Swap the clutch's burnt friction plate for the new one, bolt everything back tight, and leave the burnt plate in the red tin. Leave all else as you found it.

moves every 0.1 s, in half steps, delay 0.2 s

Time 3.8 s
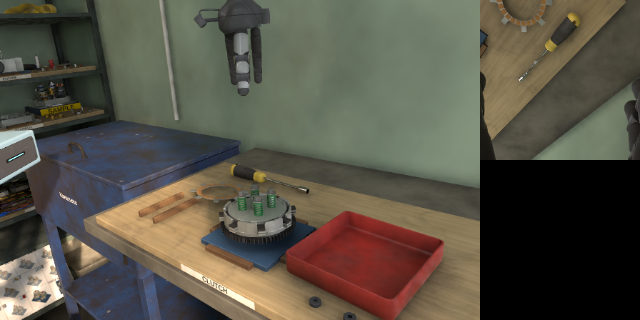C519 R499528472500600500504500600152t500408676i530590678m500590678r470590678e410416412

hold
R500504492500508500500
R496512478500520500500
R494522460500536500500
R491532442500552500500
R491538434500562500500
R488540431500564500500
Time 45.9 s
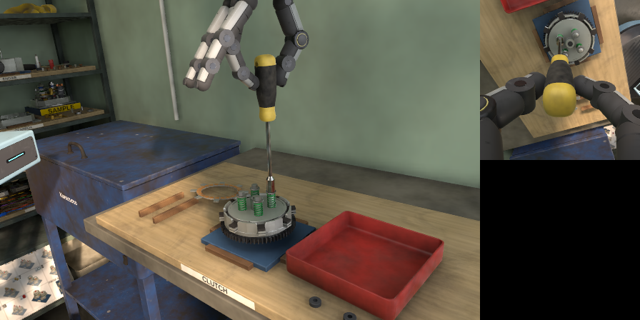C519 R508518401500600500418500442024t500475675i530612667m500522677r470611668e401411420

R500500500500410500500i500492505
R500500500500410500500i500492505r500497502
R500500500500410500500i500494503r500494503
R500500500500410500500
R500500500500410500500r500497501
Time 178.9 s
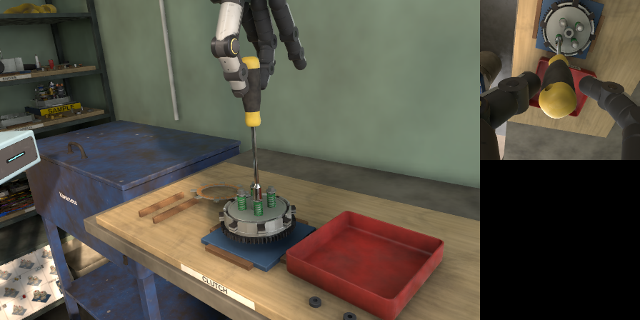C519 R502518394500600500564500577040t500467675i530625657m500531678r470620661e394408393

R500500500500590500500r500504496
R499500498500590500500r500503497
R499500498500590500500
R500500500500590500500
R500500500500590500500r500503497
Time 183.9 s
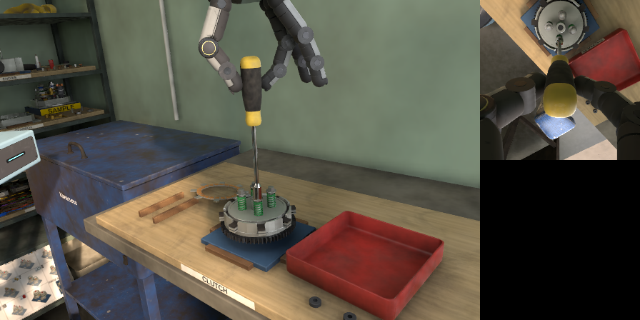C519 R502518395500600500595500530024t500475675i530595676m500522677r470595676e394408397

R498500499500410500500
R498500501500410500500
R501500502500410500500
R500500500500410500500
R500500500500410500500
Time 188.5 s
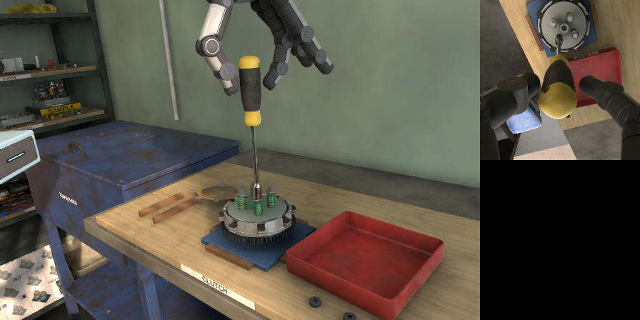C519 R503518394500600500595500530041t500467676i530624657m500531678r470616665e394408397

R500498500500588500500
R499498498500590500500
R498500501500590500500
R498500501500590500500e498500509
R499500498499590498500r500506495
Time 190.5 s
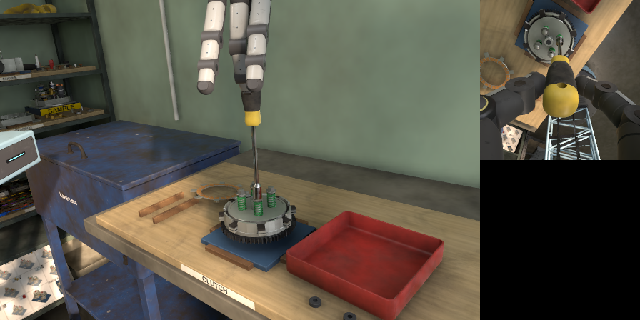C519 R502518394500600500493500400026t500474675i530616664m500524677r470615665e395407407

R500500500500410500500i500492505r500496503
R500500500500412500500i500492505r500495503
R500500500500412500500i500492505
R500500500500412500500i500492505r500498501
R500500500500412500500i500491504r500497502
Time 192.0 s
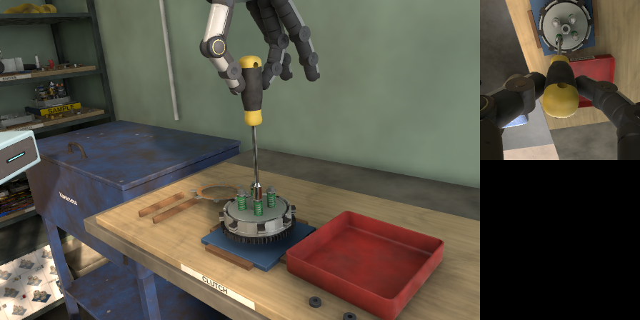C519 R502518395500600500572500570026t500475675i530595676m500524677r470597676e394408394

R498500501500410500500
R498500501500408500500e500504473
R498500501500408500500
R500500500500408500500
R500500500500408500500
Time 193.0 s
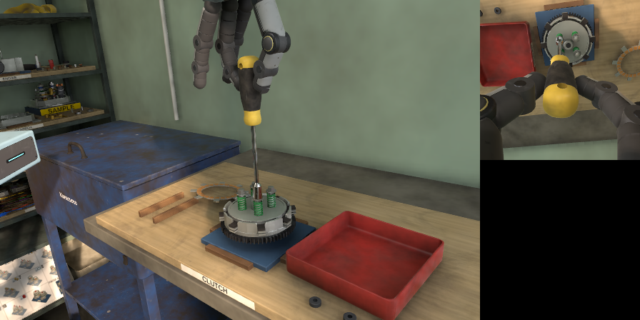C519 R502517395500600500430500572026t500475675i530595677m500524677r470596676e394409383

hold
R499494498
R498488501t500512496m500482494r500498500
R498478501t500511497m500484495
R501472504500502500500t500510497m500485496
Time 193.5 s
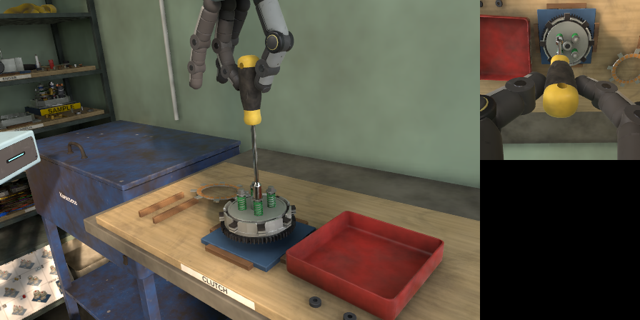C519 R502516395500600500429500570026t500475675i530595677m500524678r470595676e393409383

R507466517502514499500t500509497m500486496
R515468537503530497500m500486496
R525480564503548495500t500508498m500487496
R531498583504562493500
R533520590503568491500t500507498m500488496
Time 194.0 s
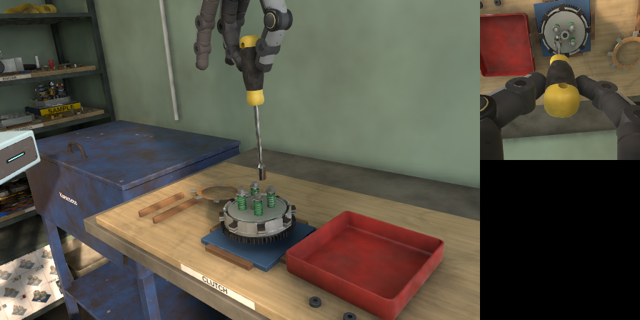C519 R505509402502600502444500583027t500475675i530595677m500525678r470594676e393408387

R530534589503568491500
R530544587502566491500
R531550585501564489500
R531552583501562489500
R528550581499562490500
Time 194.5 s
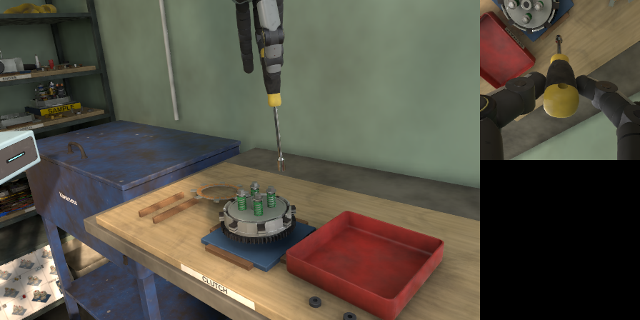C519 R513518424510599500502500600027t500474676i530595677m500525678r470594676e400411398

R529552583497562490500
R529554583497562490500
R528554581495560491500
R522554562496546493500
R514552542496528495500
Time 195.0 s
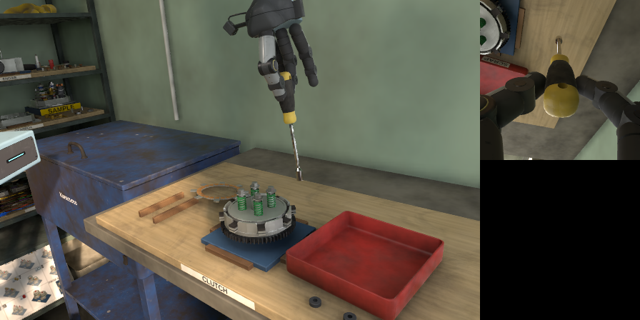C519 R521532445515598490555500584027t500474676i530595677m500525678r470594676e412417414

R499544523499514496500
R483530520
R465524531502500501500
R453524539506498505500
R445538547507498508500
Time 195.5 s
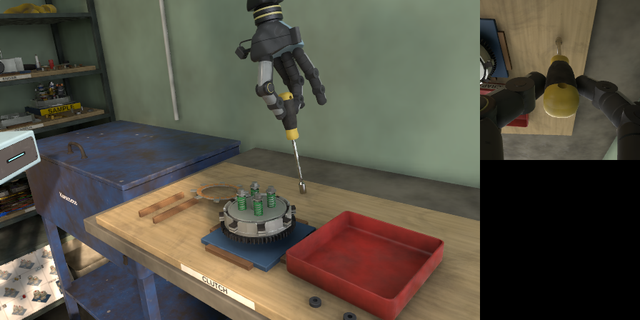C519 R519542454515598487566500575027t500474676i530595677m500524678r470594676e415420421

R440550551507500510500
R440566551510500512500
R445576545510500512500
R451584539510500512500
R457586538510500512500
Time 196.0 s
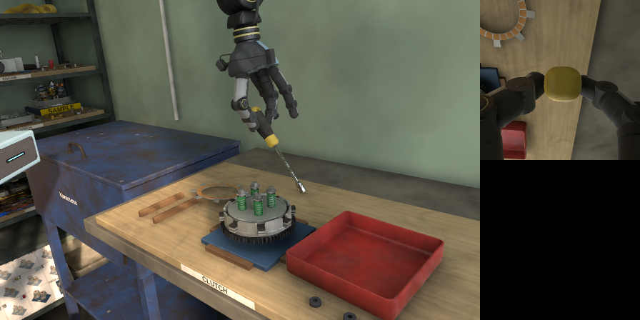C519 R504554467508599493566500575027t500475675i530595677m500525678r470594676e416421424

R465586529509500510500
R475584520509500508500
R483576511
R490564507
R495548504
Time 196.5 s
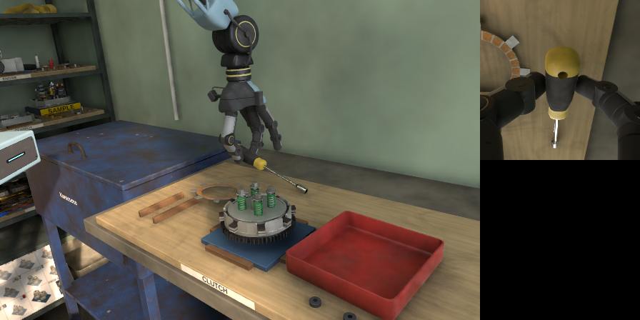C519 R496576474501600500566500575027t500474676i530595677m500525678r470594676e425429427

R497534503
R498518501
R498506501501500502500
hold
hold
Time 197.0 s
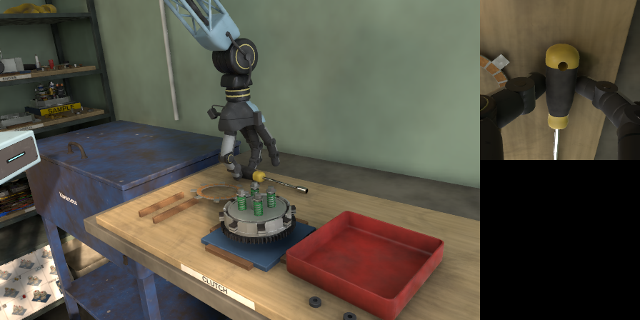C519 R495584475500600500566500575027t500474676i530595677m500525678r470594676e428433428

Rt500507498m500490497
Rt500503499m500495499
Rt500499500m500500501
Rm500501500
Rt500499500
Rt500499500m500500499
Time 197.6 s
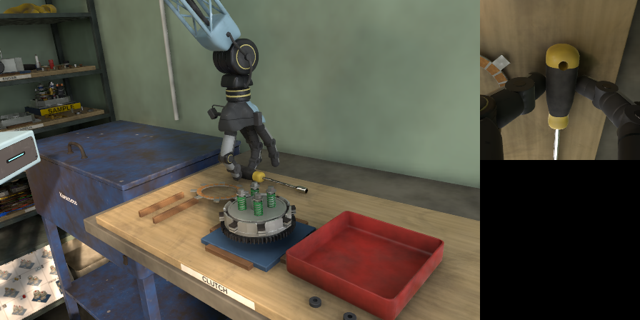C519 R495584475500600500566500575029t500474676i530595677m500526679r470594676e428433428

Rt500497500i500502499m500501499r500502499
Rt500493500i500507497m500506500r500507497
Rt500492500i500517491m500508500r500518490
Ri500520488m500506500r500520489
Ri500519486r500516490
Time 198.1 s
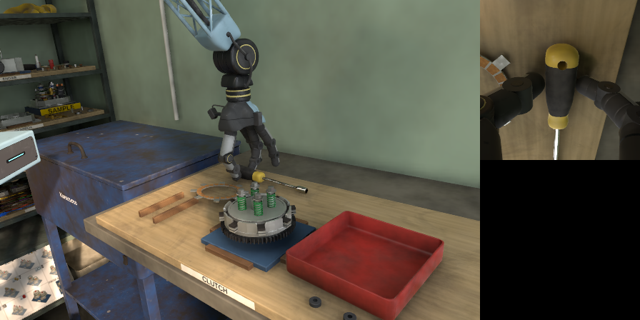C519 R495584475500600500566500575037t500469676i530599675m500530678r470598674e428433428

Ri500513490r500512491
Ri500509493r500509492
Ri500506496r500507494
hold
hold
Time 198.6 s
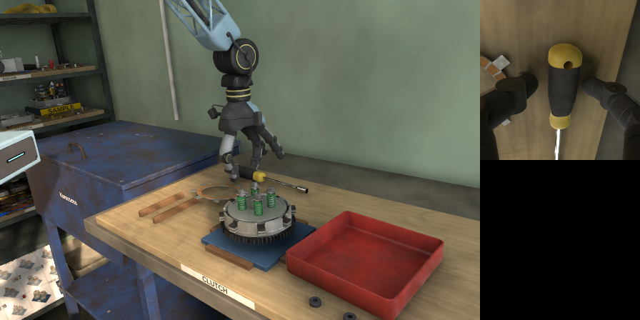C519 R495584475500600500566500575046t500464676i530623658m500534678r470621659e428433428

R499492498i500501499r500501499
R499482498
R500470500
R500462500r500501500
R500462500
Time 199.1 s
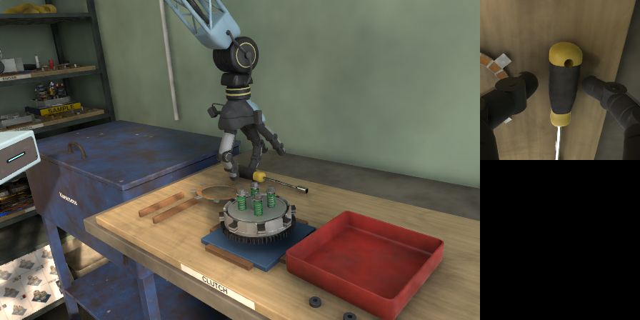C519 R495581475500600500566500575046t500464676i530623659m500534678r470624657e427431427

R500468500
R502480501
hold
hold
hold
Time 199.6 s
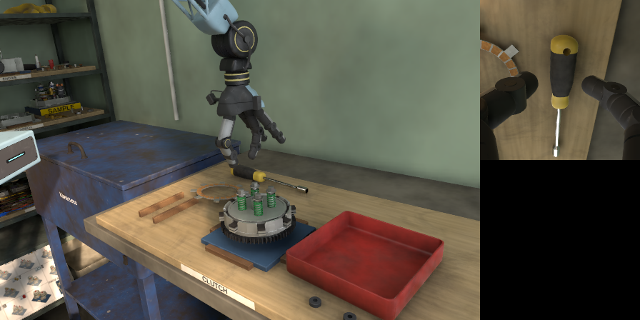C519 R495574475500600500566500575046t500464676i530623659m500534678r470625657e424428426

Rt500497501m500502501
Rt500483505m500516504
Rt500463505m500536504
Rt500451500m500548500
Rt500461497m500541496
hold
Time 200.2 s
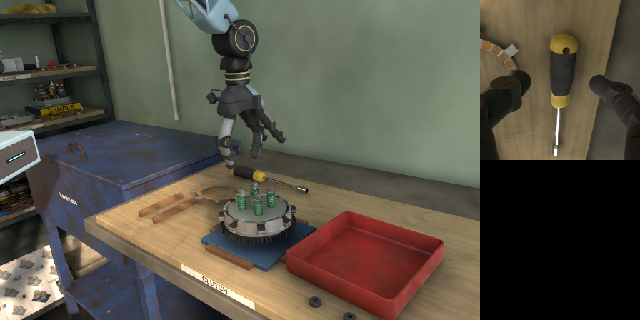C519 R495574475500600500566500575092t500442681i530623659m500558683r470625657e424428426

Rt500486496
Rt500491497
Rt500495498
R500498487500502500500t500502499m500497500
R502492466499508498500t500507500m500493500
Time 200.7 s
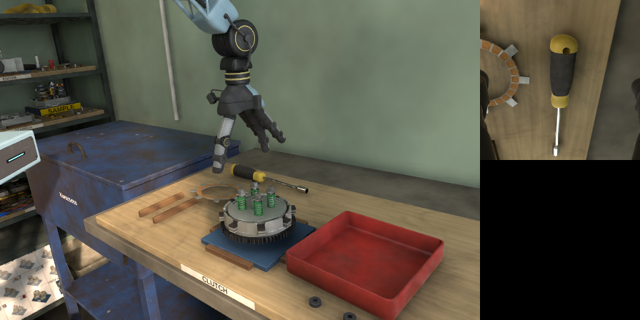C519 R495574475500600500566500575152t500408676i530623659m500590678r470625657e424428426

R505486438499516498500t500509500m500491500
R505480411500524500500t500510499m500490499
R508478393501530502500t500510499m500490499
R511476388500532500500t500508499m500490499
R509476389500530500500t500507500m500490500
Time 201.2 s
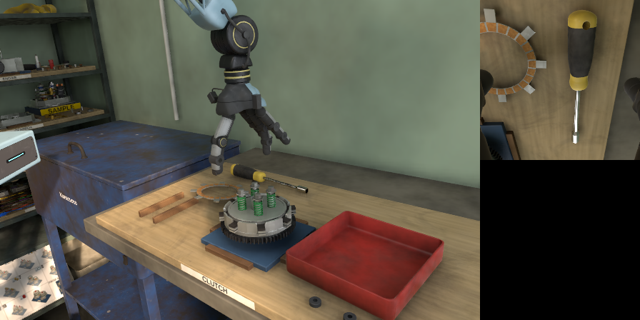C519 R496571461500600500575500566136t500419676i530623659m500578678r470625657e420424419

R509476389500530500500t500506500m500489500
R510476386500530500500t500507500m500489500
R510476386498532501500t500507500m500488500
R509476389498532501500t500508500m500489500
R509476389498530501500t500508500m500488501
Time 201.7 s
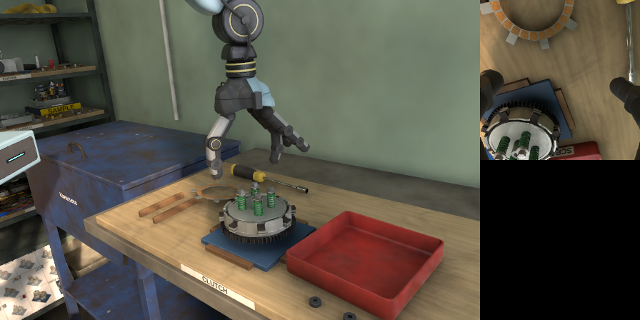C519 R499565432501600500591499543109t500429676i530623659m500562678r470625657e414419408

R509480389500530500500t500509500m500489498e491494457
R511486388500530500500t500509500m500488493
R509490402500528500500t500509500m500488488
R507492423500522500500t500509500m500489485
R505494453498514501500t500509500m500490489
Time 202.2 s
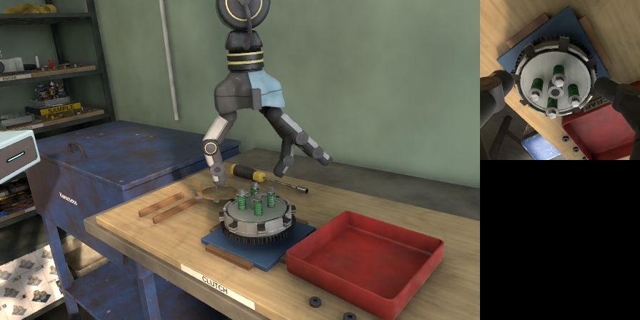C519 R502560403500600500599500516079t500440676i530623659m500543674r470625657e412417398

Rt500509497m500491494
Rt500510492m500490498
R499500502t500511486m500494499
Rt500511484m500494499
Rt500510489m500495500
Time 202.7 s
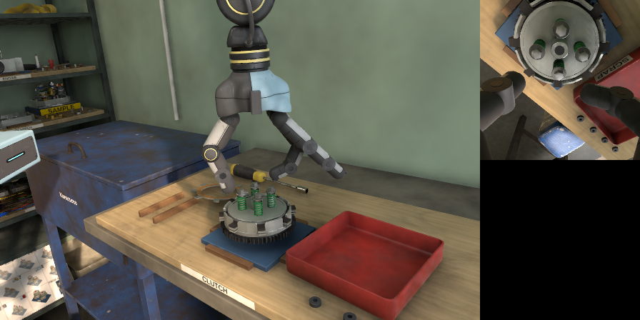C519 R503559395500600500600500507049t500455672i530623659m500527660r470625657e412418396

Rt500509494m500495500
Rt500507498m500495500
Rt500506500m500497500
Rt500505501
Rt500506501
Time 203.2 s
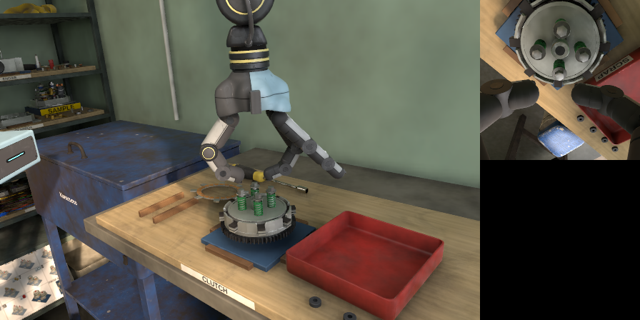C519 R502559394500600499600500507027t500469657i530623659m500520660r470625657e412418396

hold
Rt500505500
Rt500500499m500499500
Rt500501499i500500499m500496499r500498501
Rt500501500i500502498m500501500r500499500
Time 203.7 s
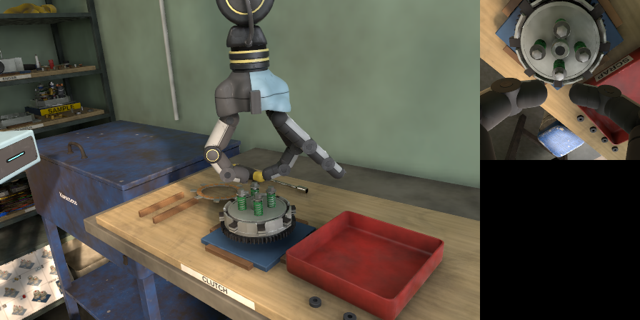C519 R502559394500600499600500507019t500476658i530623659m500519660r470625657e412418396

Rt500501500m500500499r500501499
Rt500503500i500503497m500502500r500503497
Ri500505496r500503497
Rt500502500m500501501r500505496
Rr500503497
R500502500500496500500i500503497
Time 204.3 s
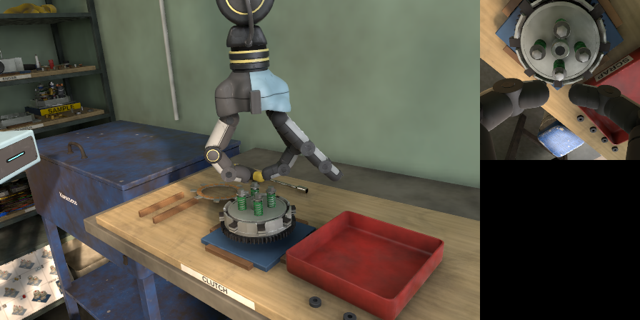C519 R502559394500600499600500507017t500478658i530622660m500519659r470620662e412418396

R500512500500482500500r500505496
R500522500500468500500r500503497
R500526500502476501500
R500522500502490499500r500505496
R499518498500498500500r500503497
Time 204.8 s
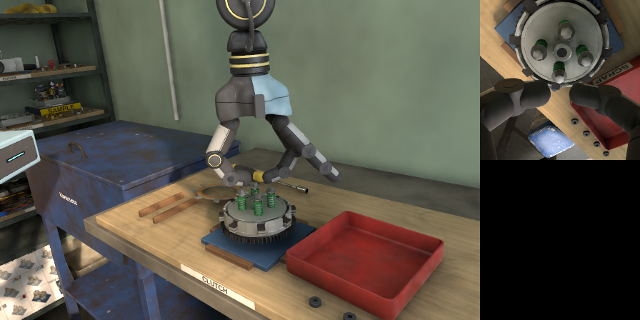C519 R503562394500600500598500522017t500478658i530622659m500519660r470620661e414419394

R498516501t500502500i500502498m500498500r500505495
R500510500t500505500m500495500
Rm500495500
Rt500504500i500503497m500495500
Rt500504500m500495500
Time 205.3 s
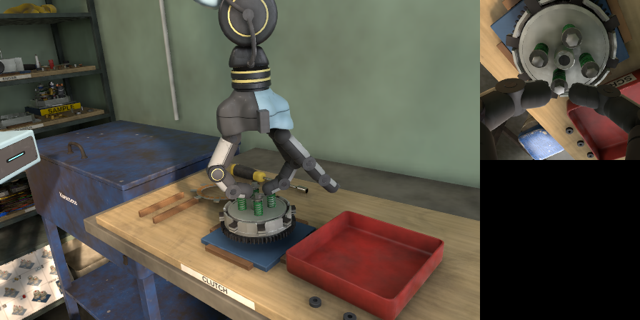C519 R502566394500600500597500524012t500481658i530621660m500517660r470619662e416420394

Rm500495500
Rt500504500m500495500
Rt500504500m500498500
Rt500500499m500498498
Rt500502498i500501499m500495497r500502498
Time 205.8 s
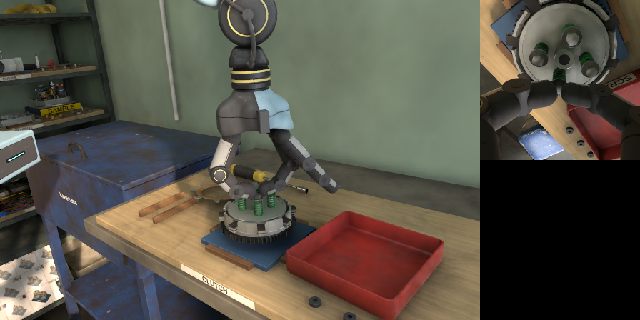C519 R502566394500600500597500524003t500485659i530621661m500511661r470619662e416420394

Ri500497503m500494496r500498501
Rt500503498i500494504m500494497r500496503
Ri500494504r500496503
R500498500i500494504r500499501
R500492500i500492505
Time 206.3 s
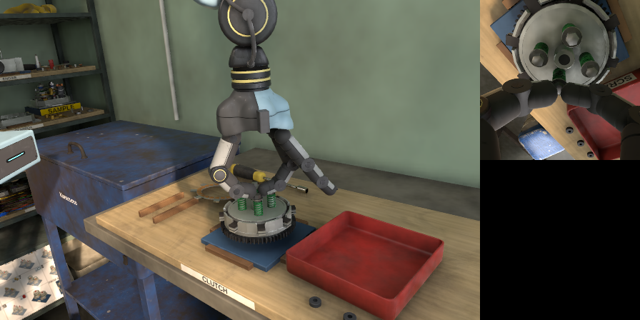C519 R502566394500600500597500524003t500485658i530615665m500511660r470612667e416420394

R500484500i500492505r500501499
R500474500i500492505
R501466498i500493504
R513468480500502500500i500494503r500497502
R528476460500504500500
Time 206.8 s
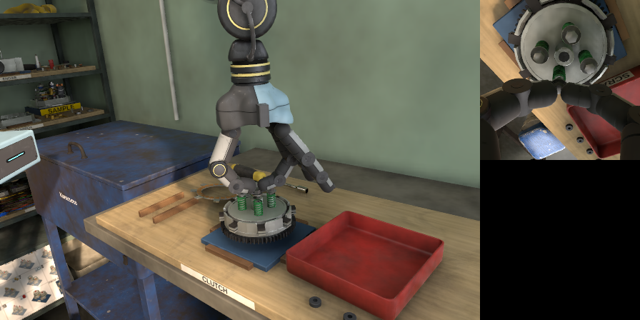C519 R503562394500600500597500524002t500485658i530605671m500511660r470611668e413419394

R546500436500506500500
R558520420500506500500
R563532410500506500500
R565532410500506500500
R563530410500506500500
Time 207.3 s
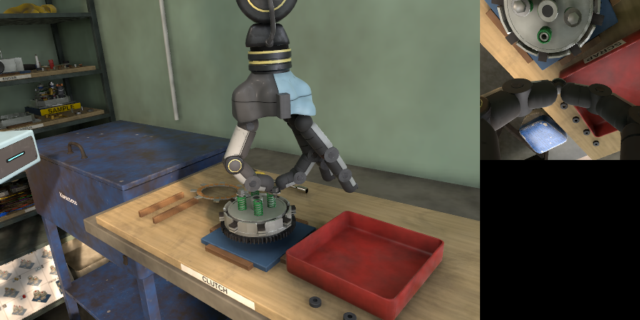C519 R513561380500600500598500520002t500485658i530600674m500511660r470608670e421426387

R561530411499506498500
R563530410499506498500
R564530412499506498500
R564530412499506498500
R564532412499506498500
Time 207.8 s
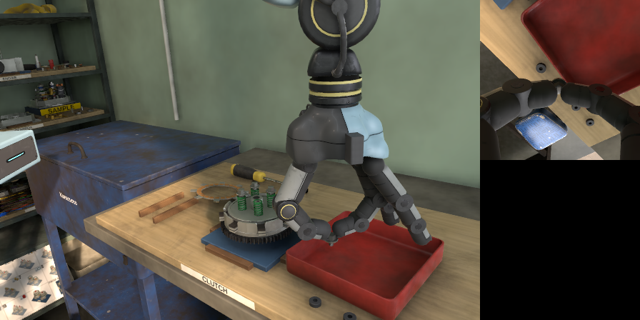C519 R529568357499600501599501514002t500485658i530600674m500511660r470608670e434442376

R561538415498508499500
R557546423498506499500
R545542439499504498500
R531532456
R516516477
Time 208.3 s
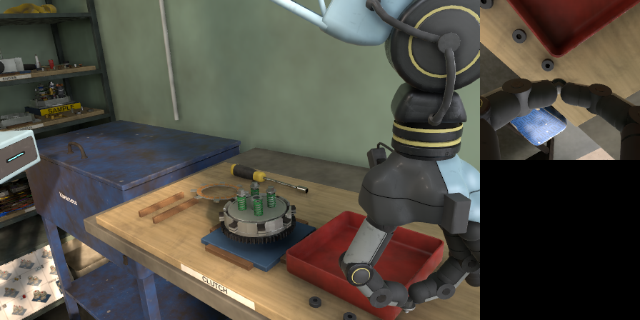C519 R545578336499600500600501509002t500485658i530600674m500511660r470608670e446464366

R505506494498502499500
hold
hold
hold
R502506499499498498500
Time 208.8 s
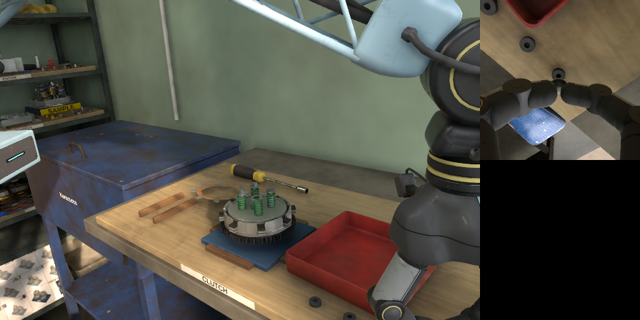C519 R548581331499600500600501507002t500485658i530600674m500511660r470608670e447468364

R501510498
R499512498
R498510501
R499508502
R500506500
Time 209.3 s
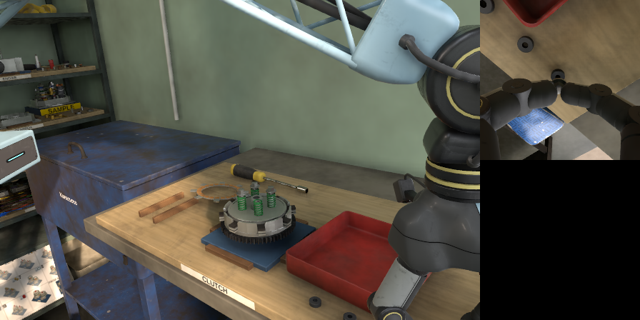C519 R548584331500600500600500508002t500485658i530600674m500511660r470608670e447468364

R500506500
R500506500
hold
hold
hold
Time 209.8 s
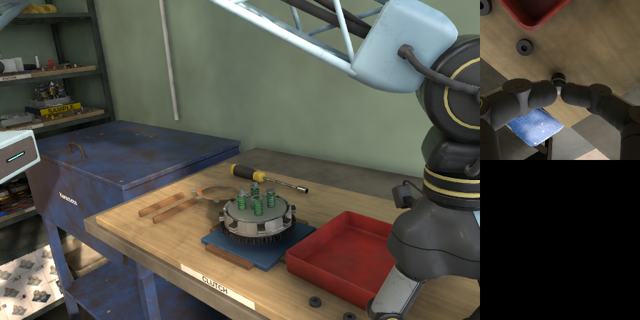C519 R548585331500600500600500508002t500485658i530600674m500511660r470608670e448469364

R500502500
R500504500t500503498m500496499
Rt500501499m500499499
Rt500499500m500501500
hold
Rt500498500m500501500
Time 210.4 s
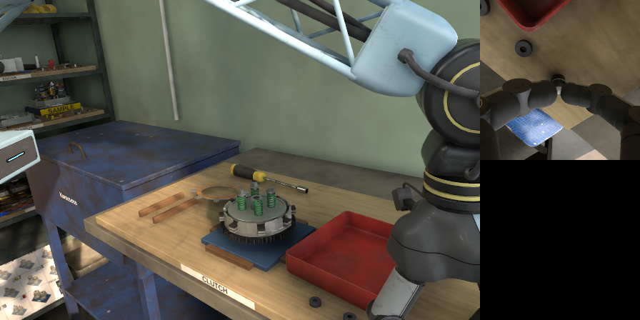C519 R548586331500600500600500508003t500485658i530600674m500511660r470608670e448469364

R500500500t500497500i500507496m500504500r500505497
Rt500495500i500514491m500506500r500511492
Rt500497500i500516490
Ri500513491r500508493
Ri500510493r500508493
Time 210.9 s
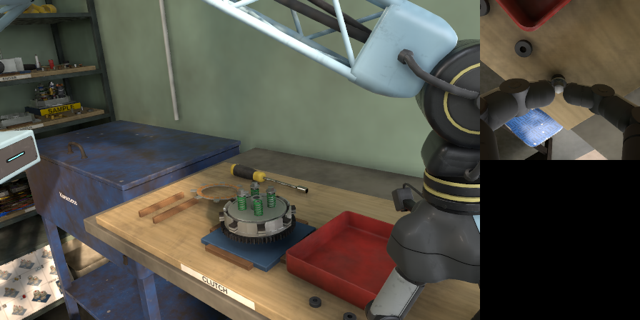C519 R548586331500600500600500508011t500481658i530609668m500515660r470614666e448469364

Ri500508494
Ri500506495
Rr500502498
Ri500502498
hold
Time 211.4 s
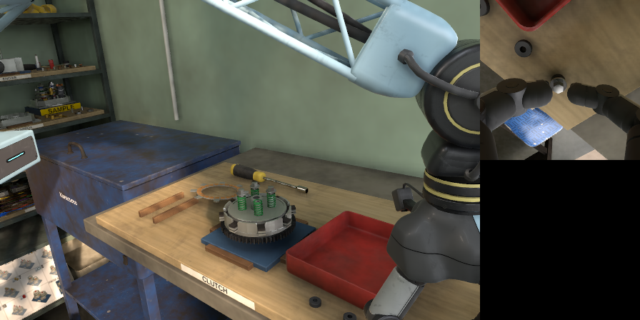C519 R548586331500600500600500508014t500480658i530623658m500517660r470624658e448469364

hold
R500494500
R500490500t500499500m500502500
R500482500t500495500m500505500
R499478502t500494500m500506500
R493468512
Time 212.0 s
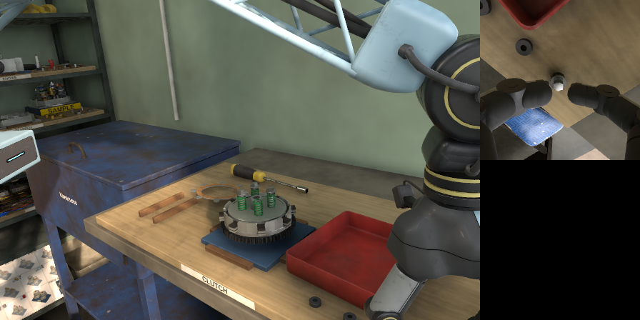C519 R548584331500600500600500508017t500479658i530624657m500519660r470624657e447468364

R483460528
R466458554
R452464577
R444470592
R442470594
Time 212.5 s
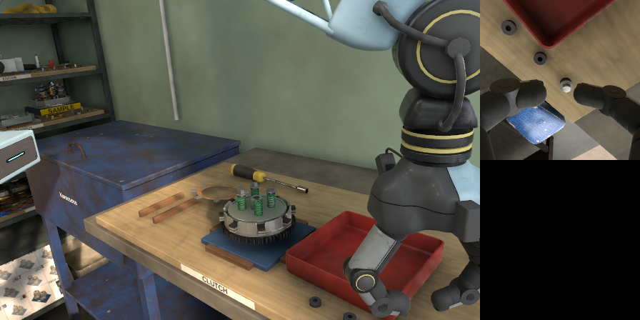C519 R542575341501600500600499508026t500475658i530624657m500524660r470624657e442455370

R442470594
R442470594
R442472594
R444472594
R444470594
